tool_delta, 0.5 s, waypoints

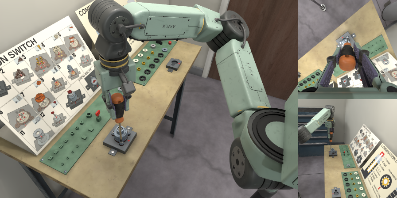R -67 439 407, 0 100 0, -88 0 -48, 30. Base. Camera 1457, 2 71 71, 100 -4 0

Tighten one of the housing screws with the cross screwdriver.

R500500508500500439491 B500500500
